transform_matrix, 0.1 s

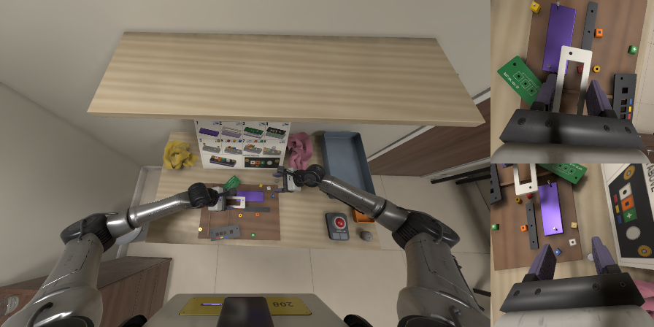R 404 -148 99, 2 66 -75, 100 -3 0, 62. L 324 70 75, -2 -59 -80, -100 2 0, 51. Base. Head 0 69. Camera 216 0 832, 36 0 -93, 0 -100 0
right matrix: 0.018 1.000 0.022 0.404 0.747 -0.028 0.665 -0.148 0.665 0.005 -0.747 0.099; gripper: 0.062
left matrix: -0.016 -1.000 -0.018 0.324 -0.804 0.023 -0.595 0.070 0.595 0.005 -0.804 0.075; gripper: 0.051
base: 0.000 0.000 0.000
head: -0.001 1.200

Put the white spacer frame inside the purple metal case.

right matrix: 0.020 1.000 0.021 0.404 0.746 -0.028 0.665 -0.147 0.665 0.002 -0.746 0.100
left matrix: -0.016 -1.000 -0.015 0.344 -0.806 0.022 -0.591 0.032 0.591 0.003 -0.806 0.074; gripper: 0.046
head: -0.003 1.200
